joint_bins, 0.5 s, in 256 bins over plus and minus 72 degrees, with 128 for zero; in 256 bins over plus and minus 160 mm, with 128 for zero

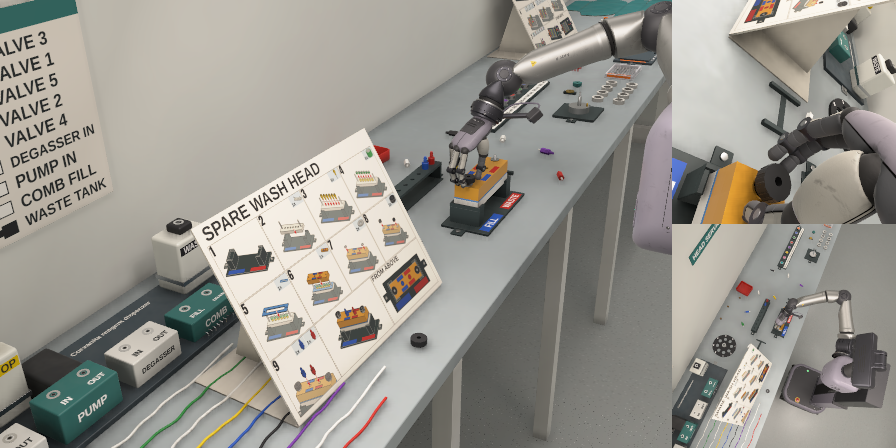R joints 130 63 37 104 135 44 125, 473 -191 101, 0 0 -100, 38 92 0, 33, tips 13 16 104, 20 62 105, 6 62 105, -8 34 55. Torso joints 771. Base. Camera -52 1092 711, 49 -75 -45, -85 -53 -5

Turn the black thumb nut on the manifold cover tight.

101 101 150 87 143 191 42 105 128 128 128 128 128 128 128 128 128 128 128 128 128 128 128 128
